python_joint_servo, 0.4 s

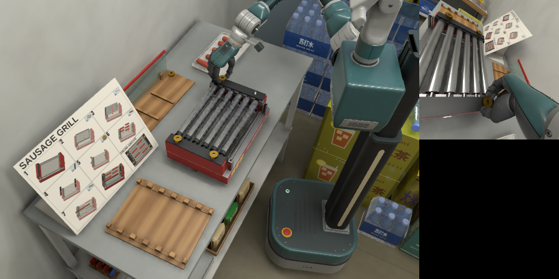R joints 118 67 -125 124 -100 41 -159, 474 -161 132, 0 0 -100, 77 63 0, 24, tips 16 27 125, 21 65 126, 4 66 126, -13 63 122, -28 65 110. Torso joints 623. Base. Camera 382 955 1196, 8 -61 -79, -99 -13 1
arm.servo_j([2.054, 1.164, -2.186, 2.156, -1.737, 0.714, -2.777])
arm.gripper.move(0.024)
arm.move_thumb(0.016, 0.027, 0.125)
arm.move_index(0.021, 0.065, 0.126)
arm.move_middle(0.004, 0.066, 0.126)
arm.move_ring(-0.013, 0.063, 0.122)
arm.move_little(-0.028, 0.065, 0.110)
torso.move(0.623)
base.move(0.000, 0.000, 0.000)

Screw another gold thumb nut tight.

arm.servo_j([1.927, 1.121, -2.037, 2.267, -2.138, 1.025, -2.000])
arm.gripper.move(0.005)
arm.move_thumb(0.017, 0.047, 0.119)
arm.move_index(0.021, 0.056, 0.122)
arm.move_middle(0.004, 0.062, 0.124)
arm.move_ring(-0.013, 0.062, 0.122)
arm.move_little(-0.028, 0.064, 0.110)
